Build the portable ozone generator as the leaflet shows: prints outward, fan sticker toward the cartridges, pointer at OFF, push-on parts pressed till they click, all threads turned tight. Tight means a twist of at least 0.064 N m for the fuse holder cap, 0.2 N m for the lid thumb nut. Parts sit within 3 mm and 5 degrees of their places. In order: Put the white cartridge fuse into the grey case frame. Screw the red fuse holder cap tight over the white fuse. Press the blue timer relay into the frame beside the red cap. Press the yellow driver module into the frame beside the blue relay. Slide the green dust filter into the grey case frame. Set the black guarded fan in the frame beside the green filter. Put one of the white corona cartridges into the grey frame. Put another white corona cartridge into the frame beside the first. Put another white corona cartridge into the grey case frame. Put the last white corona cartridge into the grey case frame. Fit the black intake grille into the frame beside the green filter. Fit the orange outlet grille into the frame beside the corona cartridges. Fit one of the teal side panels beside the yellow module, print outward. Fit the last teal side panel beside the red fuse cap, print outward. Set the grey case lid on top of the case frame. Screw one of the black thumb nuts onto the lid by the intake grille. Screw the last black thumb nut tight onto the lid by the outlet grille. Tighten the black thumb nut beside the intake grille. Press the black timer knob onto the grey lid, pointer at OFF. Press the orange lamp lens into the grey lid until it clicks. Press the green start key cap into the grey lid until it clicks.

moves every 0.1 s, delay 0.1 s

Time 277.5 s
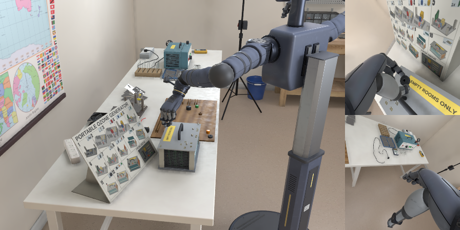C524 R677584794500600500439500579096t515488623i521606624m504606625r487607622l472604602e755558731 L497673617499600499563501578009t514469624i515435625m506455562r490457556l478458551e549600571

L484515455500493500500
L486519462500494501500
L491520477499496501500
L496517491
L499510499
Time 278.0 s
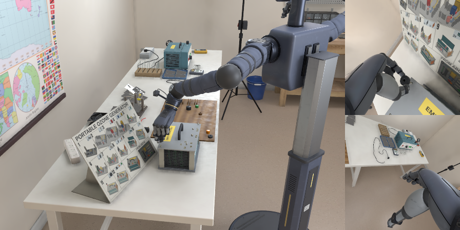C524 R677584794500600500439500579096t515488623i521606624m504606625r487607622l472604602e755558731 L490682598499600499555502583009t514469624i515435625m506455562r490457556l478458551e556599567

hold
hold
hold
hold
Lt501487497
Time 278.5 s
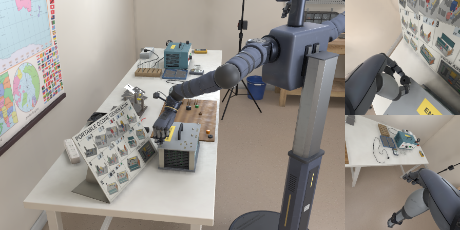C524 R677584794500600500439500579096t515488623i521606624m504606625r487607622l472604602e755558731 L490684598499600498555502583009t514469624i515435625m506455562r490457556l478458551e554599568

L500501500
L501502501501499500500
L501502501
L501502501
L501501501
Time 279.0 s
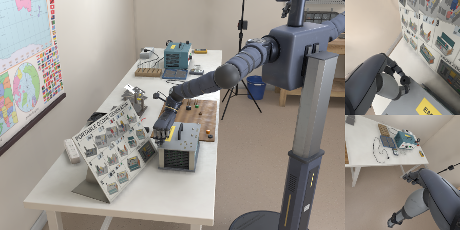C524 R677584794500600500439500579096t515488623i521606624m504606625r487607622l472604602e755558731 L490685598499600499554501584010t514470624i515435625m506455562r490457556l478458551e554599568

hold
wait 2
L500502500t502487496
L500504500501499500500e500503500
L500505500e500503500
L500504500e500502500
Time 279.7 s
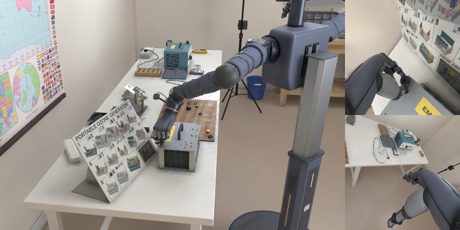C524 R677584794500600500439500579096t515488623i521606624m504606625r487607622l472604602e755559731 L491686598499600500554501584009t515469624i515435625m506455562r490457556l478458551e554600568

hold
L499501500
hold
hold
L500501500500512500500
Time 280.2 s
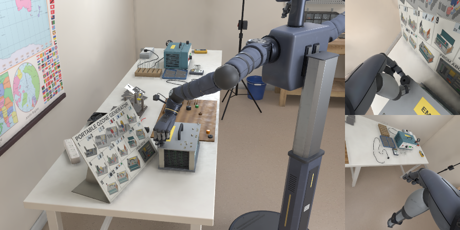C524 R677584794500600500439500579096t515488623i521606624m504606625r487607622l472604602e755559731 L491687598499600500554501584010t515470624i515435625m506455562r490457556l478458551e554600568

L500501500500525500500
L500501499500538500500
L500501499500548500500e531485485
L501501499500554500500
L500501499500554500500
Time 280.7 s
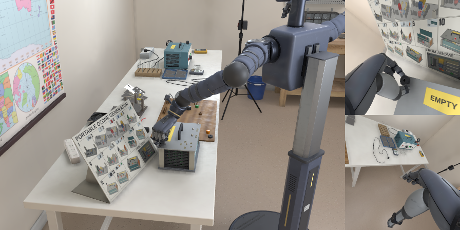C524 R677584794500600500439500579096t515488623i521606624m504606625r487607622l472604602e755558731 L491687598499600500588500547009t515469624i515435625m506455562r490457556l478458551e563596563

L500501499501549500500
L500501499501545500500
L500500499500542500500
L499500499500541500500
L499501500501541500500
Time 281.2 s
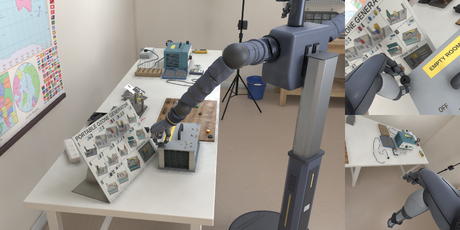C524 R677584794500600500439500579096t515488623i521606624m504606625r487607622l472604602e755558731 L490687598500600500592500461009t516469624i515435625m506455562r490457556l478458551e559578568

L499501500501544500500
L500501499500549500500
L500501499500553500500
L499501499500554499500t498488496
L499501499500554499500
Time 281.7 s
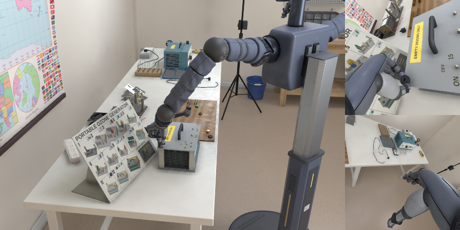C524 R677584794500600500439500579096t515488623i521606624m504606625r487607622l472604602e755558731 L490687598499600501530501405009t516469624i515435625m506455562r490457556l478458551e543578579

L500501499500554499500
L500501500499553500500
L499501500499553500500
L499501500500554500500
L499501500500554500500
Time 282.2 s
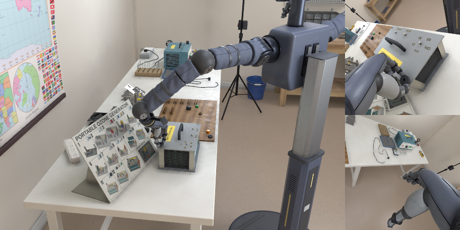C524 R677584794500600500439500579096t515488623i521606624m504606625r487607622l472604602e755558731 L490687598501600500436500423009t514469624i515434625m506455562r490457556l478458551e532592587

L499501500499553500500
L499501500499553500500
L499501500499554500500
L499501500499554500500
L500501500499553500500
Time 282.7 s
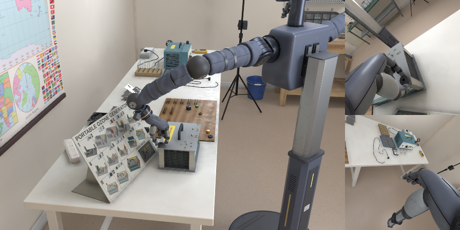C524 R677584794500600500439500579096t515488623i521606624m504606625r487607622l472604602e755558731 L490687598501600500401501512009t514469623i515435625m506455562r490457556l478458551e529598591

L500501500500553500500
L500501500500553500500
L500501500500554501500
L500501500500554501500e512483486
L500501499500553500500
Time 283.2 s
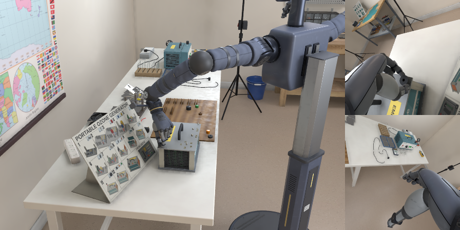C524 R677584794500600500439500579096t515488623i521606624m504606625r487607622l472604602e755558731 L490687599500600499456500590009t514469623i515435625m506455562r490457556l478458551e532591588

L500501499500553500500t502488497
L500501499500553500500
L500501499500553500500
L500501499500553501500
L500501500500545501500e515481492
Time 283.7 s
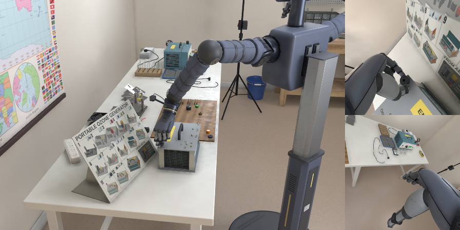C524 R677584794500600500439500579096t515488623i521606624m504606625r487607622l472604602e755559731 L490687598500600500552500585009t515470624i515435625m506455562r490457556l478458551e539579581

L500501500500535500500
L500501500501521500500
L500501500501508500500
hold
hold
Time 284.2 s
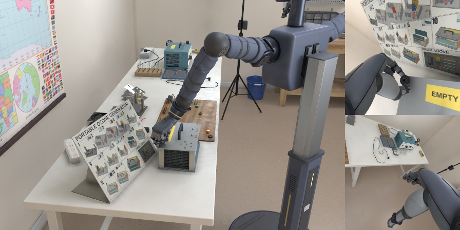C524 R677584794500600500439500579096t515488623i521606624m504606625r487607622l472604602e755559731 L491687598499600500589500546009t516469624i515435625m506455562r490457556l478458551e545572579

L500501500500500500500t499489497i502512497
L499501500500499500500t500495499i501506499
L499501500500490500500t500501500i500499500
L498500500500477500500t500502500i500499500
L498500500500462500500t500503500i500497500
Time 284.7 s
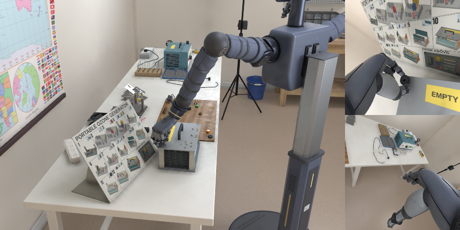C524 R677584794500600500439500579096t515488623i521606624m504606625r487607622l472604602e755559731 L491687598499600500587500550010t516470624i515434625m506455562r490457556l478458551e544572579

L497500499500452500500t501504500i500497500
L498500500500447500500
L498500500500446499500i500499500
L499500500500446499500t500501500m500500501
L500500500500446499500t500502500m500501504r500501502l500501501
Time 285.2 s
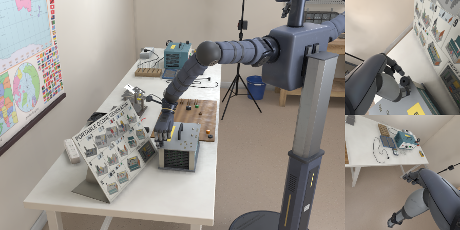C524 R677584794500600500439500579096t515488623i521606624m504606625r487607622l472604602e755559731 L490687598499600500521500598017t516475624i515430625m506455562r490457556l478458551e537583583

L500500500500446499500
L500500500500446500500i500499500m500501506r500503504l501502505
L500500501500447500500t499502500m500500506r500502505l500501504
L500500501500447499500m500500506l501501503
L500500500500447499500m500500505l501502503
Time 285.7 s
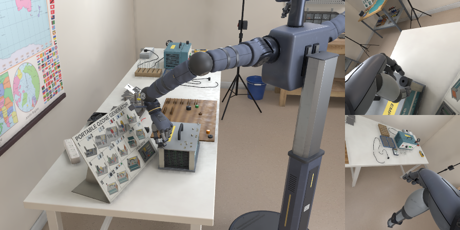C524 R677584794500600500439500579096t515488623i521606624m504606625r487607622l472604602e755559731 L490687598499600500429499571019t516476624i515429625m506456569r490460560l478460554e531594589

L501500499500447500500m500500502r500500502l501501503
L501500499500448500500m500500502r500500502l501501503
L500499499500448500500r500500502
L500499500500448500500r500500502l500500502
L500499500501447501500r500500502
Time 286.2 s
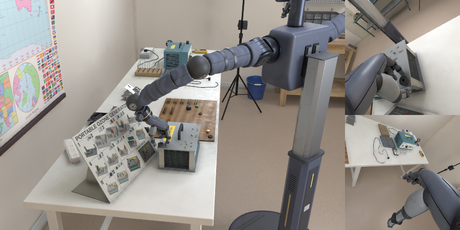C524 R677584794500600500439500579096t515488623i521606624m504606625r487607622l472604602e755559731 L490688598500600499402500480020t515478624i515429625m507456574r490460564l479462558e529598591

L501500500501447501500e510482486
L501500500501447500500
L501499500501447500500
L501499499500447501500e519472482
L501500499500448501500
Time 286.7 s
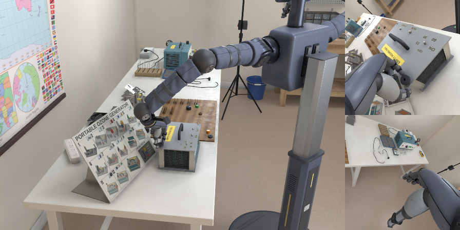C524 R677584794500600500439500579096t515488623i521606624m504606625r487607622l472604602e755559731 L490687598501600500463500407020t515478624i515429625m507456574r490460566l479461560e535588585

L502500500500448501500
L502500500500447500500
L502499501500447500500
L501500501500448501500
L501500500500449501500
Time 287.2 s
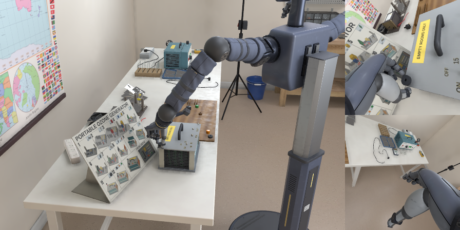C524 R677584794500600500439500579096t515488623i521606624m504606625r487607622l472604602e755558731 L489687598500600500557500418020t515478624i515429625m507456574r490460566l479461560e546575577

L503500500500452500500
L505501501500455499500e537528473
L503501502500455500500e525531482
L499499501499451501500
L499499501499448500500
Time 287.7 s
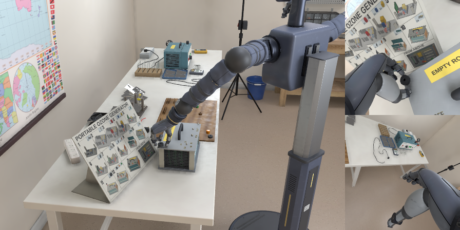C524 R677584794500600500439500579096t515488623i521606624m504606625r487607622l472604602e755559731 L490688598500600501600500494020t515478624i515429625m507456574r490460566l479461560e564584564

L499500502499448500500
L499500501499454500500
L499499501499464499500
L500499500499477499500
L500500500499490500500
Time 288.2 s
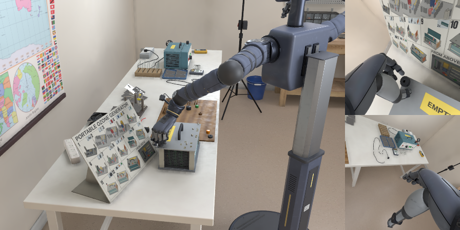C524 R677584794500600500439500579096t515488623i521606624m504606625r487607622l472604602e755559731 L490687598500600501569500572020t515478624i515429625m507456574r490460566l479461560e556596567

hold
hold
hold
Lt500496500i500504500
hold
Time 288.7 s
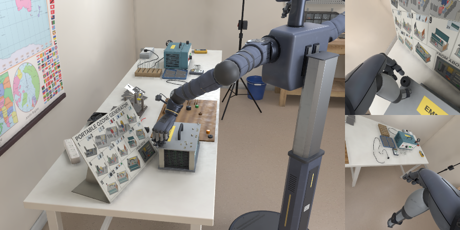C524 R677584794500600500439500579096t515488623i521606624m504606625r487607622l472604602e755559731 L490687598500600500563500578020t515478624i515429625m507456574r490460566l479461560e554596568

Lt500496500i500504500
Lt500496500i500504500
Lt500501500i500504500
Li500504500
Li500504500
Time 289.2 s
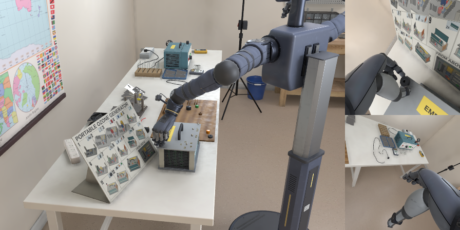C524 R677584794500600500439500579096t515488623i521606624m504606625r487607622l472604602e755559731 L490687598500600500563500578013t515474624i515435625m507456574r490460566l479461560e554596568

L500500500t500497500i500502500
Lt501491499i501507498m500500498r500500499l500499498
Lt501489498i501509497m500500497r500500497l501500497
L500500500500506500500l501499497
L500500500500517500500t501489497i502510497m500500497r500500497l501499497
L500500500500530500500t500489497m500500497r500500497e521493488
L500500500500543500500i502511497m500500497l500500498
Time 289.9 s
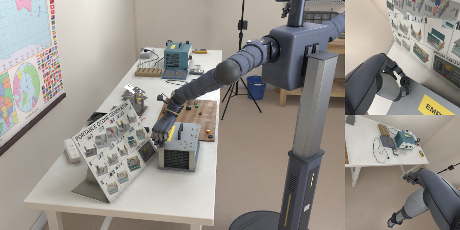C524 R677584794500600500439500579096t515488623i521606624m504606625r487607622l472604602e755559732 L490687598500600500571500570011t515473624i515437625m507456571r490460563l479460556e556595567

L500500500500550500500m500500497r500500497l500500498
L500500500500552500500t501487497i502512496m500500497l500500498
L500500499501553500500t501486497i502514496m500500497r500499497l500499498
L500500499501553500500m500500497l500499498
L499499499500553501500m500500497r500499498l500499498
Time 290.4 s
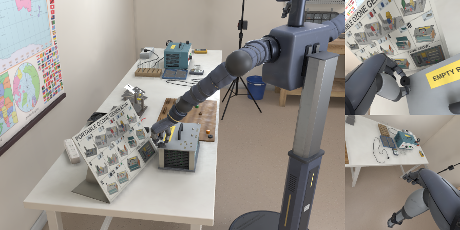C524 R677584794500600500439500579096t515488623i521606624m504606625r487607622l472604602e755559731 L490687598500600500599500489010t515472624i516437625m507456566r490460559l479460553e563584565

L499500500500553500500i502515495r500499498
L500500499501552499500e467498523
L500501499501552499500i502514495m500499499r499499499l500499499
L500500499500553500500
L500500498500553500500
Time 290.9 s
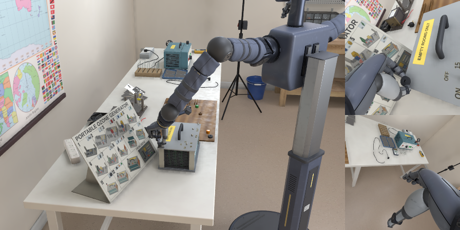C524 R677584794500600500439500579096t515488623i521606624m504606625r487607622l472604602e755559731 L490687598500600500547500412010t516472624i516437625m507456563r490458556l478459551e546577576

L500501498500553499500
L499501499499553499500
L499500499499552500500
L499500498500552500500
L499501498500553500500
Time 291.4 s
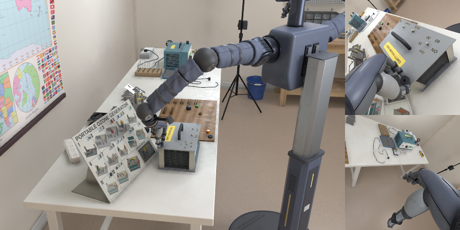C524 R677584794500600500439500579096t515488623i521606624m504606625r487607622l472604602e755559731 L490687598500600500452500412010t516471624i516436625m507455563r490458556l478458551e534589585

L499501499499553500500
L499500499499552500500
L499500499499552500500
L499501499499553500500
L499500499499553500500
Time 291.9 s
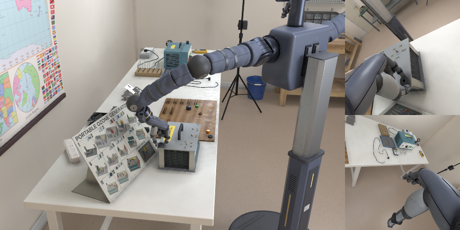C524 R677584794500600500439500579096t515488623i521606624m504606625r487607622l472604602e755559731 L490688598500600501401500490010t514471624i516436625m507455563r490458556l478458551e529597591

L499500499499552500500
L499500499500552500500
L499500499500552500500
L499500499499552501500e509488488
L499500500499552501500
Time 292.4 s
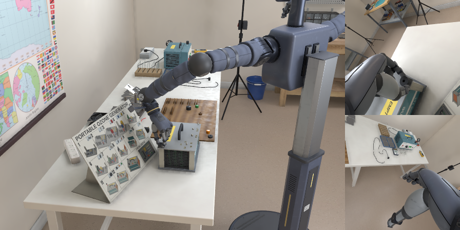C524 R677584794500600500439500579096t515488623i521606624m504606625r487607622l472604602e755559732 L490688598500600501436500577010t514471624i516437625m507455563r490458556l478458551e531594588

L499500500500552500500
L499501499500552500500
L499500499500552500500e516478486
L500500500500546500500
L500500500500536500500
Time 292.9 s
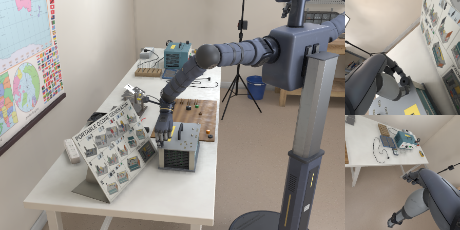C524 R677584794500600500439500579096t515488623i521606624m504606625r487607622l472604602e755559731 L490688598500600500528500596011t514472624i516437625m507455563r490458556l478458551e538584582

L500500500500524500500
hold
L500500500500502501500
hold
hold
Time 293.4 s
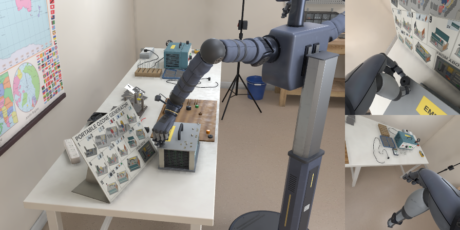C524 R677584794500600500439500579096t515488623i521606624m504606625r487607622l472604602e755559732 L490688598500600500562500579011t515472624i516437625m507455563r490458556l478458551e541579580

L500500500500501500500t501493498i501507498
L500500500500500500500t500499500i500500501
L500500500500490500500t500502500i500498500
L499500500500478500500t500503500i500497500
L499501500500464500500t500504500i500497499
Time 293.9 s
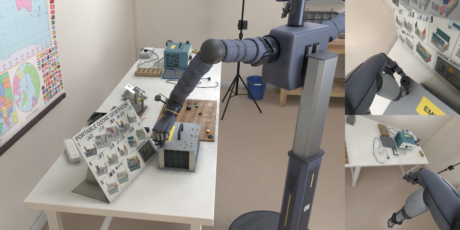C524 R677584794500600500439500579096t515488623i521606624m504606625r487607622l472604602e755559732 L490688598500600500558500582013t515473625i516436626m507455563r490458556l478458551e541579580

L499501500500454500500t500505500i500495500m500501503r500501502l500501501
L499500500500449500500t500503500i499495500m500501507r501503503l501503503
L500500500500448500500m500502507r500501506l501502506
L501500500500448499500m499501507r500501504l501501504
L500500501500448499500i500499500m499500505r500500503l500500503
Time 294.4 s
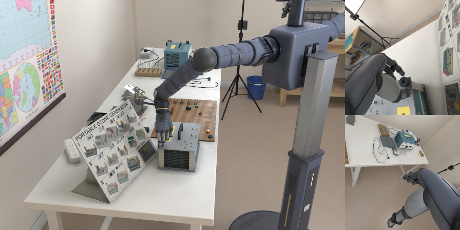C524 R677584794500600500439500579096t515488623i521606624m504606625r487607622l472604602e755559732 L490688598499600500479500598020t515478625i515430625m507456569r490460559l478460554e534589585

L500500501500448500500m500500502r500500502l500500502
L500500500500449500500m500499502r500500502
L500500499500449500500r500500502l500500502
L500500500500449500500r500500502
L501500500501449500500m500500501r500500502
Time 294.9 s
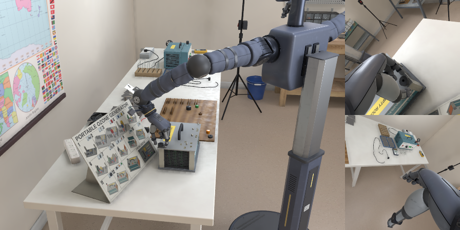C524 R677584794500600500439500579096t515488623i521606624m504606625r487607622l472604602e755559732 L490688598500600499408500538021t515478625i515428625m506457573r490460564l478460558e529597591

L501500500501448500500t500499500l501500501
L500499499500448500500r500500501
L500499499500449500500
L500500499500449501500
L501500500500448501500e514480482
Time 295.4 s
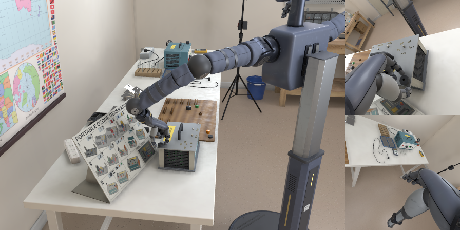C524 R677584794500600500439500579096t515488623i521606624m504606625r487607622l472604602e755559732 L490688598501600500416500446020t515478625i515428625m506457574r490460566l479460559e530596589

L501499500501448501500
L502499500501448501500
L502500498500448500500
L502500499500448500500
L502500500500449501500
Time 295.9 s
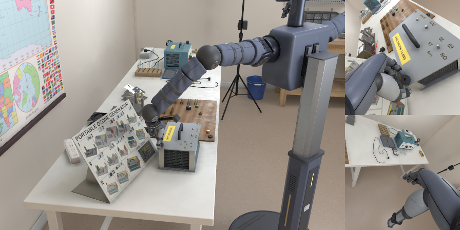C524 R677584794500600500439500579096t515488623i521606624m504606625r487607622l472604602e755559732 L489688598500600500497500400020t515477625i515428625m506457574r490460566l479460559e539584581

L502500500500449501500
L502500500500448501500
L502500500500448501500
L503500500500448500500
L503500501500449499500e540528471
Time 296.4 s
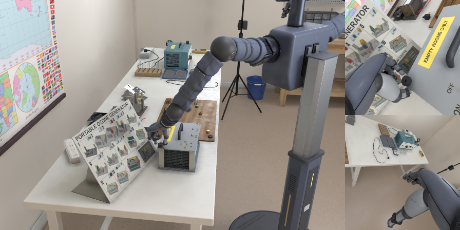C524 R677584794500600500439500579096t515488623i521606624m504606625r487607622l472604602e755559732 L489688598499600500581501441020t515477625i515428625m506457574r490460566l479460559e552575572

L503501501500449499500e529536479
L500500501499449501500
L499500502499448501500
L499499502499450500500
L500499502499459500500
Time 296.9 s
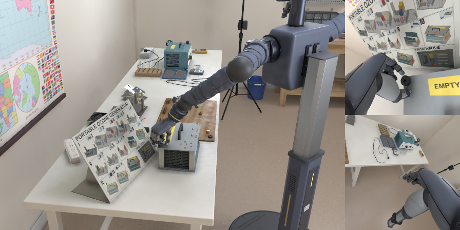C524 R677584794500600500439500579096t515488623i521606624m504606625r487607622l472604602e755559732 L490688597500600501594500533020t515477625i515428625m506457574r490460566l479460559e564592563

L500499502498471500500
L500499501499485500500
L500499500499495500500
hold
L500500500
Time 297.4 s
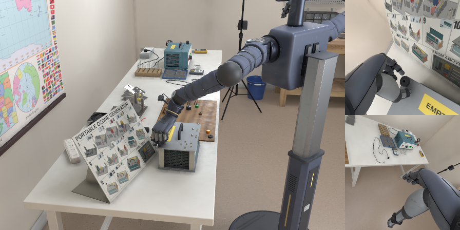C524 R677584794500600500439500579096t515488623i521606624m504606625r487607622l472604602e755559732 L490688598500600500570500572020t515477625i515428625m506457574r490460566l479460559e556597567

Lt500495500i500504500
hold
Lt500495500i500504500
Lt500499500i500505500
hold
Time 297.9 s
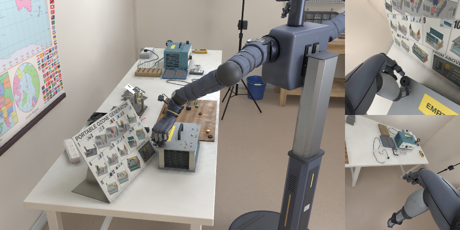C524 R677584794500600500439500579096t515488623i521606624m504606625r487607622l472604602e755559732 L490688598500600500570500572015t515474625i515432625m506457574r490460566l479460559e556597567

Li500505500
Li500505500
Lt500496499i500502499
Lt501490498i501507498m500500498r500500499l500500499
Lt502485496i502511496m500500497r500500497l500500497
L500500500500502500500t501484496i502513496
L500500500500511500500i502513496m500500497r500500497
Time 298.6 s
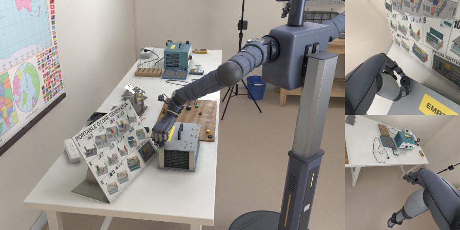C524 R677584794500600500439500579096t515488623i521606624m504606625r487607622l472604602e755559732 L490688598500600500570500572011t515473624i515436625m506456573r490460565l479460558e556597567

L499500500501523500500i502513496m500500497r500500497l501499498
L499500499501537500500m500500497l501499498
L500500499500547500500t502486497i502511497m500500497r500500497l501499498e523484490
L500500499500552500500t502485496i502512496m500500497r500500497l500500498
L500500499500553500500m500500497l500500498
